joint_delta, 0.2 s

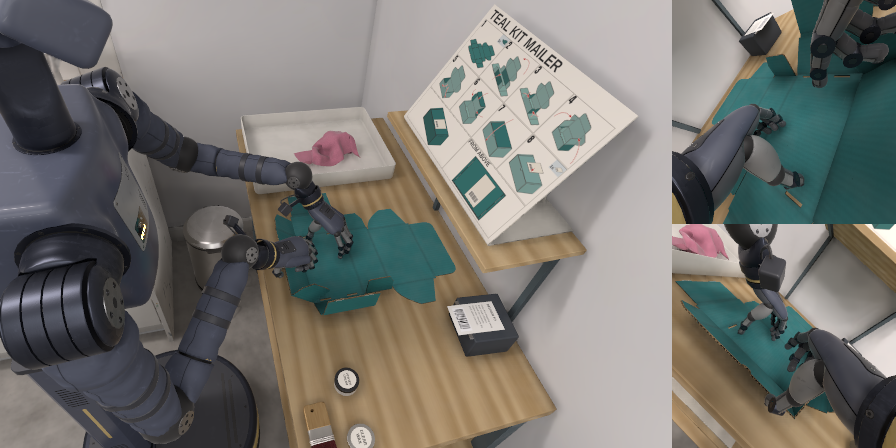R joints 5 5 -53 115 -20 -71 38, 408 72 83, 21 13 -97, 92 29 24, 61, tips 16 1 122, 17 98 124, 5 55 110, -11 43 96, -20 37 78. L joints 18 33 -32 96 48 -58 -12, 511 163 16, -3 -5 -100, -77 64 -1, 82, tips 15 3 124, 21 -93 126, 4 -94 123, -12 -95 122, -28 -94 107. Torso joints 783. Base. Camera 258 -550 920, 24 64 -73, 96 -27 9

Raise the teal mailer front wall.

R505496501493504499499535t501488501i504508500m500547516r498557526l492562528 L497495493469509508482496t500495501i500500500m500500502r500500500l500498500 T499 B500500500
